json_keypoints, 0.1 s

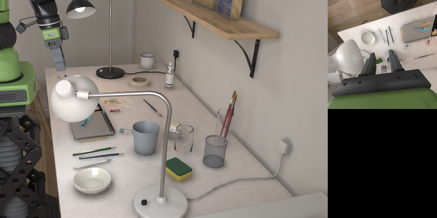R 221 -266 375, 18 -6 -98, 8 100 -5, 38. Camera 162 -1396 764, 31 84 -43, 95 -32 6
{"arm": {"points": [199.6, -258.9, 493.0, 219.1, -295.2, 376.6, 223.7, -237.7, 373.8]}}

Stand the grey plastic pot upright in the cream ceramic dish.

{"arm": {"points": [227.3, -228.9, 462.3, 256.0, -268.4, 348.9, 262.9, -211.2, 345.4]}}
